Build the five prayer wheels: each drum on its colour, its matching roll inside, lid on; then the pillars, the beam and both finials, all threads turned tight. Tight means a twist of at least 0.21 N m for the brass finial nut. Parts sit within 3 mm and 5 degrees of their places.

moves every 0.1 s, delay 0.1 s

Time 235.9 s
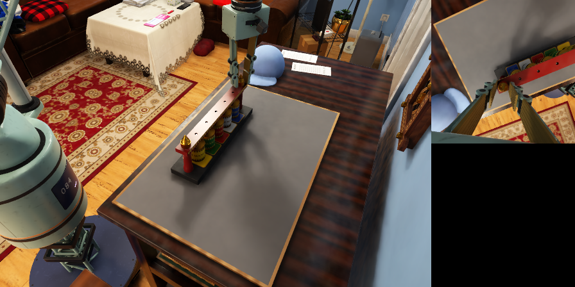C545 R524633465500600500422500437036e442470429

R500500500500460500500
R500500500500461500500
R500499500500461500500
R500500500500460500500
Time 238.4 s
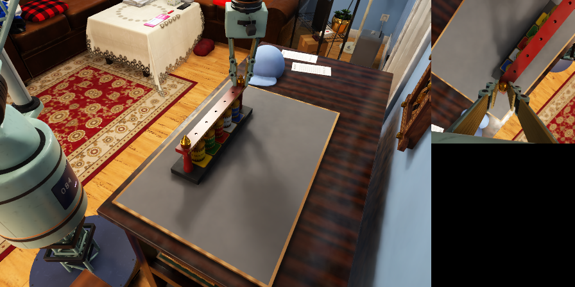C545 R523633465500600500402500521027e442471429

R500499500500540500500
R500499500500541500500
R500499500500540500500
R500499500500540500500
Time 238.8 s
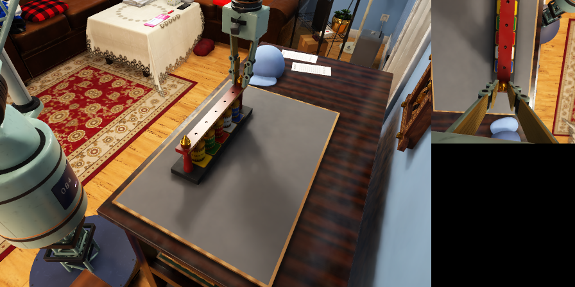C545 R523633465500600500432500573027e442471429

R500499500500540500500
R500499500500540500500
R500499500500541500500
R500499500500540500500
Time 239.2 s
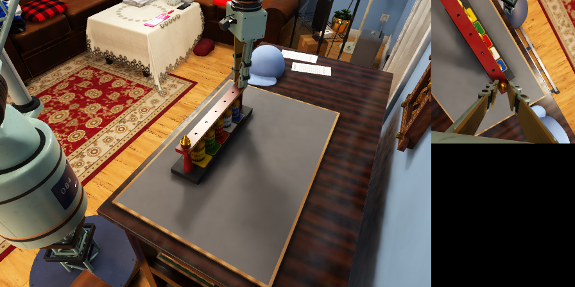C545 R523633465500600500479500598027e443471429

R500499500500540500500
R500499500500540500500
R500499500500540500500
R500499500500540500500
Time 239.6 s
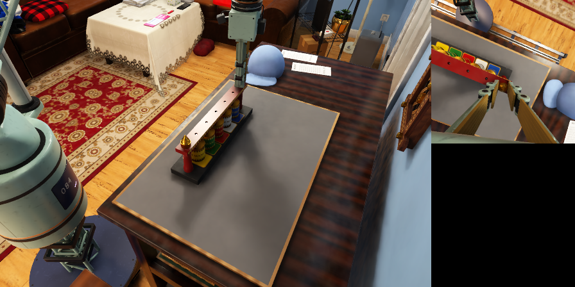C545 R523633465500600500539500592027e443471429

R500499500500541500500
R500499500500541500500
R500499500500540500500
R500499500500540500500
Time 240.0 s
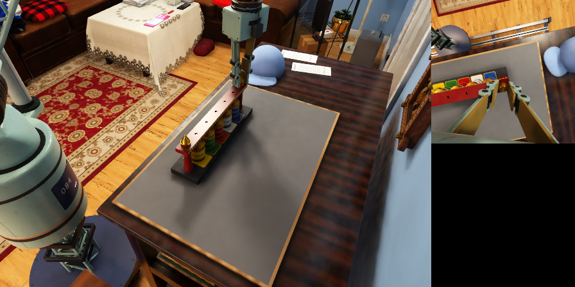C545 R523633465500600500585500553027e442471429

R500499500500540500500
R500499500500540500500
R500499500500540500500
R500499500500540500500
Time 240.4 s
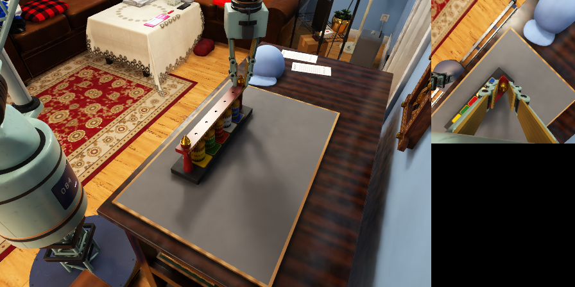C545 R523633465500600500599500488027e442471429

R500499500500541500500
R500499500500540500500
R500499500500540500500
R500499500500535500510
